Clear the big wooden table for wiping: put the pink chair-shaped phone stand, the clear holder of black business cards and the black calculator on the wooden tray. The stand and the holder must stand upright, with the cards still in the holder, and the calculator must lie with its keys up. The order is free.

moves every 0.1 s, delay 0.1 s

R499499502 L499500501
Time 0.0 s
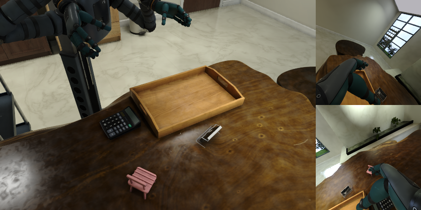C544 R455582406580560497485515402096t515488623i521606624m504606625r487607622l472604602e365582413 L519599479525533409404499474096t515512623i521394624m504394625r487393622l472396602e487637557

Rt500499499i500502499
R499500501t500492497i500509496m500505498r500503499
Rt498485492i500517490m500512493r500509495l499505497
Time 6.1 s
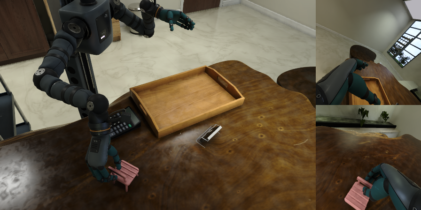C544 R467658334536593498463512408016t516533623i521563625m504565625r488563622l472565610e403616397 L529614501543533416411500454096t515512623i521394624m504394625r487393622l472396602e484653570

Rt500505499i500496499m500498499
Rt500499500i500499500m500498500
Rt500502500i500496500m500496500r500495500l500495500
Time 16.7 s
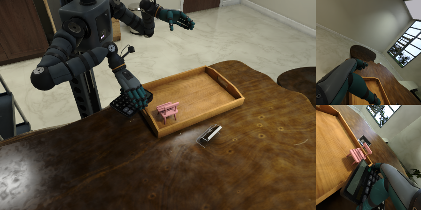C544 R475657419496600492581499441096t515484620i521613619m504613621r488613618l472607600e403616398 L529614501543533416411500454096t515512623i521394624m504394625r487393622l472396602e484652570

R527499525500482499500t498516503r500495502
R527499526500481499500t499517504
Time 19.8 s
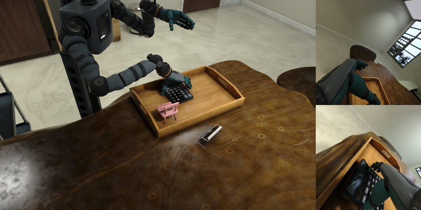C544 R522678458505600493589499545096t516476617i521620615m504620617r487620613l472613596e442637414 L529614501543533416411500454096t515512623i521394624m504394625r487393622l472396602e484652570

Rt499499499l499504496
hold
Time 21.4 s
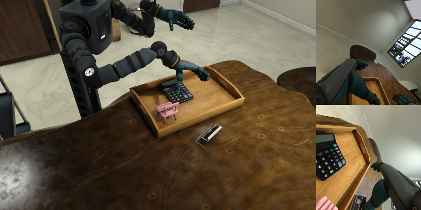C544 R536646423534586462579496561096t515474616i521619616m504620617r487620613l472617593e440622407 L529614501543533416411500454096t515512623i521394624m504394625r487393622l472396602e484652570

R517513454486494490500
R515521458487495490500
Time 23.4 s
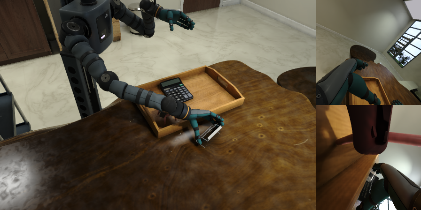C544 R553677389554564446571500571096t515483621i521611621m504612622r488612619l472609599e450634419 L529614501543533416411500454096t515512623i521394624m504394625r487393622l472396602e484652570

Rt500507502i500499500m500501499
Rt500502501m500499500
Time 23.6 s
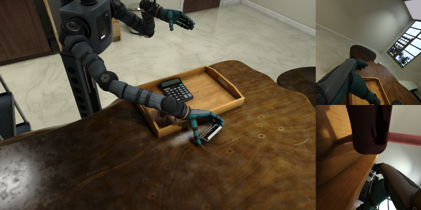C544 R553677389554564446571500571096t515482620i521609622m504610623r488610620l472607600e450634419 L529614501543533416411500454096t515512623i521394624m504394625r487393622l472396602e484652570

R498498502t500503501
R498497503t500509502i500496501m500496501
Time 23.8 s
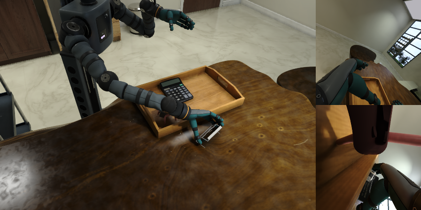C544 R553677389554564446571500571096t515486621i521609622m504611623r488610620l472607600e450634419 L529614501543533416411500454096t515512623i521394624m504394625r487393622l472396602e484652570

Rt500518504i500492503m500494502
Rt500516503m500495501
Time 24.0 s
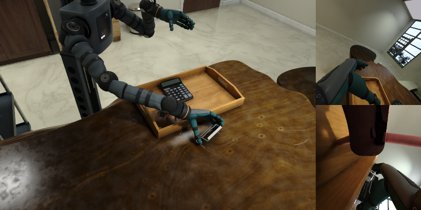C544 R553677389554564446571500571096t515488622i521608622m504609623r488610620l472607600e450634418 L529614501543533416411500454096t515512623i521394624m504394625r487393622l472396602e484652570

Rt500508502i500495502m500498501r500495502l500496503
R498499501t501504501i500496501r500494502l500495503
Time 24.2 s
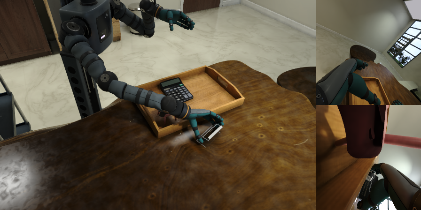C544 R553677389554564446571500571096t515493623i521607623m504606624r488610620l472607600e450634418 L529614501543533416411500454096t515512623i521394624m504394625r487393622l472396602e484652570

Rt501510502i500492503m500497501r500495501
Rt501514502i500491503m500496501
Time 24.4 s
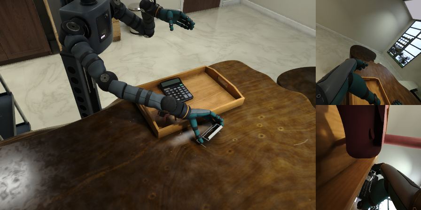C544 R553677389554564446571500571096t515493623i521607623m504606624r488606622l472604602e450634418 L529614501543533416411500454096t515512623i521394624m504394625r487393622l472396602e484652570

R498492502t501516502i500489503m500495501r500497501l500499501
R498480502t501517503i500488503m500495501r500497501
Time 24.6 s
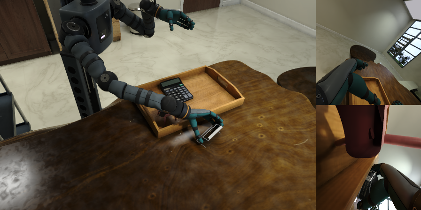C544 R553677389554564446571500571096t515493623i521607623m504606625r487605621l472602603e450634418 L529614501543533416411500454096t515512623i521394624m504394625r487393622l472396602e484652570

R499468507500499500500t500522504i499483505m500489501l500498502
R500464516500496500500t499523504l500494503
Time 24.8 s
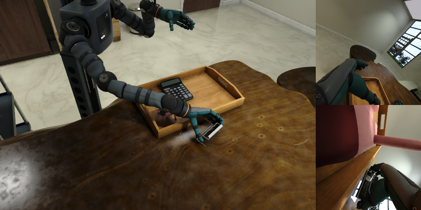C544 R553673389554564446571500571096t516493623i521606623m504605625r487605622l472602603e449632417 L529614501543533416411500454096t515512623i521394624m504394625r487393622l472396602e484652570

R501471518500496500500e499487494
R500486510
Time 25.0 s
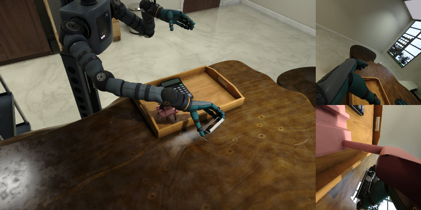C544 R553666392556564448569500573096t516491624i521606624m504604625r487604622l472600605e447630414 L529614501543533416411500454096t515512623i521394624m504394625r487393622l472396602e484652570

R499496503m500492500r501499500
hold
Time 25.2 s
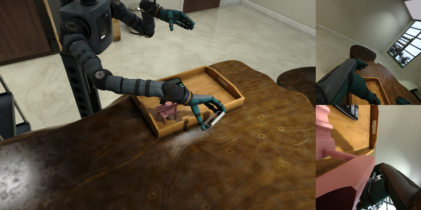C544 R553662395556565448568500574096t515490624i521606624m504603625r487604622l472597606e447628413 L529614501543533416411500454096t515512623i521394624m504394625r487393622l472396602e484653570

hold
R501495518500496499500
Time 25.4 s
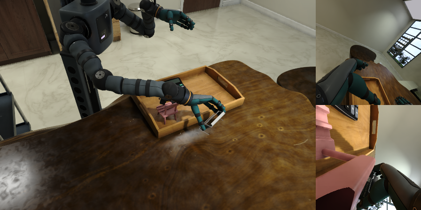C544 R553663395556565448568500574096t515490624i521606624m504603625r488604622l472596606e447628413 L529614501543533416411500454096t515512623i521394624m504394625r487393622l472396602e484653570

R503492535500491499500
R505494546500489500500
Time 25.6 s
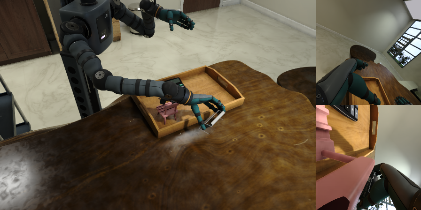C544 R554662397558564450566500575096t515490624i521606624m504603625r488604622l472596606e447628413 L529614501543533416411500454096t515512623i521394624m504394625r487393622l472396602e484652570

R505498550500489500500
R506499552500488500500
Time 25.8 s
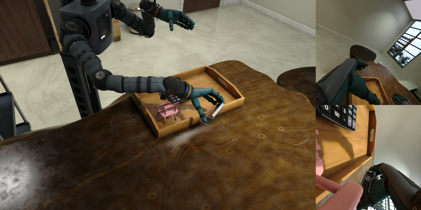C544 R555661407562564455559500580096t515490624i521606624m504603625r488604622l472596606e447628414 L529614501543533416411500454096t515512623i521394624m504394625r487393622l472396602e484652570

R506499550500488500500
R506499551500488500500
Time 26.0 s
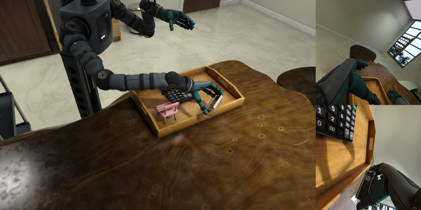C544 R557661418565564460552500585096t515490624i521606624m504603625r488604622l472596606e449629416 L529614501543533416411500454096t515512623i521394624m504394625r487393622l472396602e484653570

R505502551500488500500
R505508548500488500500e515503518
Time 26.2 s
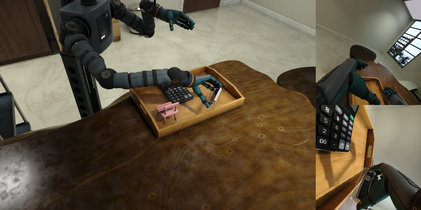C544 R559661429569564466544500590096t515490624i521606624m504603625r488604622l472596606e452630418 L529614501543533416411500454096t515512623i521394624m504394625r487393622l472396602e484652570

R505516542500490500500i499484504m501493500r500498501e514505519
R503522528500494500500
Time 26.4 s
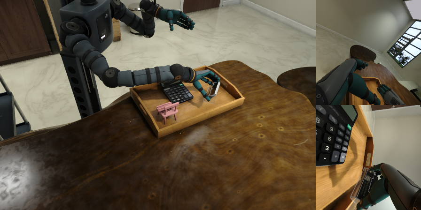C544 R561663440571565473536500593096t515490624i521606624m504603625r488604622l472596606e454631422 L529614501543533416411500454096t515512623i521394624m504394625r487393622l472396602e484652570

R500526513
R499520503
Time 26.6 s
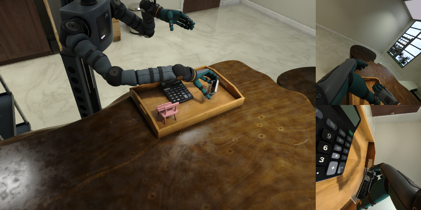C544 R562668447572565476531500595096t515490624i521606624m504604625r488604622l472596606e457633425 L529614501543533416411500454096t515512623i521394624m504394625r487393622l472396602e484652570

R497515501
R498507501
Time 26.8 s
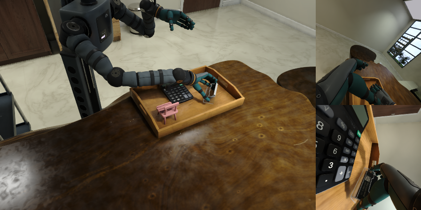C544 R562673448573565476531500595096t515490624i521606624m504604625r488604622l472596606e457635427 L529614501543533416411500454096t515512623i521394624m504394625r487393622l472396602e484652570

hold
hold
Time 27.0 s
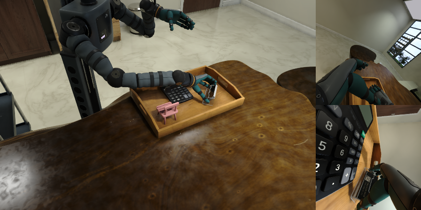C544 R562674448573564477531500595096t514490624i521606624m504604625r487604622l472596606e457636428 L529614501543533416411500454096t515512623i521394624m504394625r487393622l472396602e484652570

hold
R498501500t501513503i499492502m500496500r500499500
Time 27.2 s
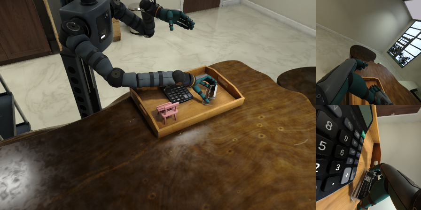C544 R562674448573565477531500595096t514490624i521606624m504604625r487604622l472596606e457636428 L529614501543533416411500454096t515512623i521394624m504394625r487393622l472396602e484652570

Rt501500500i500499500m500499500r501500500
Rt500499500i500501500m500501500r500501500l500501500
